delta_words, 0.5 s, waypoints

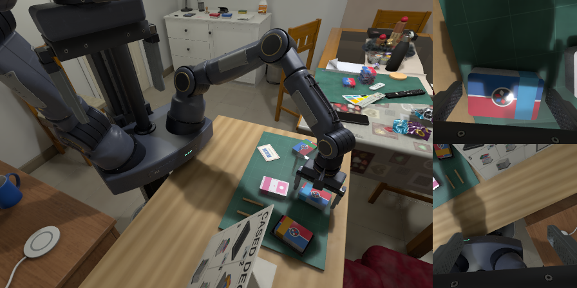R -145 159 290, 0 100 0, -74 0 -67, 110. L 286 619 430, 0 100 0, -78 0 63, 110. Base. Camera 647, -3 67 75, 100 5 0

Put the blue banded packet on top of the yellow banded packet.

R right 0 L right 0 close 36 B500500500
